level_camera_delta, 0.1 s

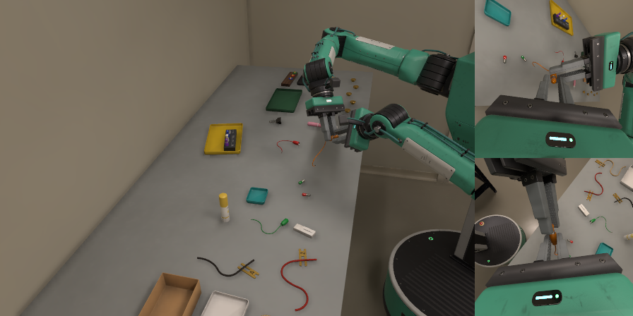R 242 643 1063, 11 76 -64, -90 -20 -39, 13. L 257 628 1038, -43 59 68, 30 -62 72, 20. Camera 832, -4 55 83, 100 7 0

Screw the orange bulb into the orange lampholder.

R500500500500500500487 L500500500526464459505
